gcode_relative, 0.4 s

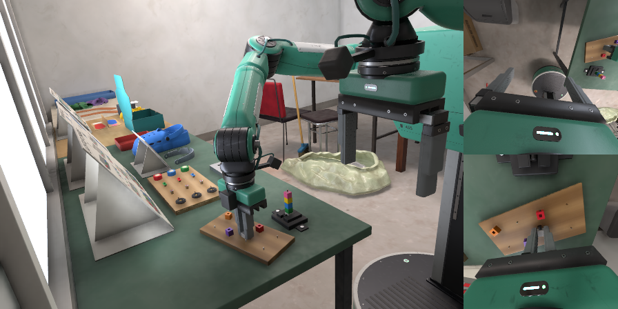R 684 -40 27, 0 0 -100, -23 97 0, 13. L 609 258 264, 0 0 -100, 0 -100 0, 110. Camera 921 532 443, -34 -87 -35, -91 40 -11

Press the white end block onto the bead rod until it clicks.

T1 G91 G1 X-14.6 Y-1.9 Z37.1 A0.3 B-0.1 C19.9 S0.1
